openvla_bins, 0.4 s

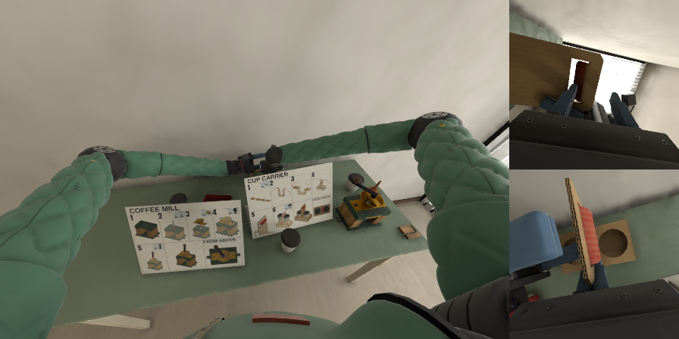R 77 12 943, -6 33 94, 99 -10 10, 4. L 63 -54 912, 97 -24 7, -12 -68 -72, 60. Base. Camera 797, 0 -71 -70

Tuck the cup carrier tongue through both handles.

128 128 128 128 128 128 0 128 125 124 136 156 101 140 128 128 128
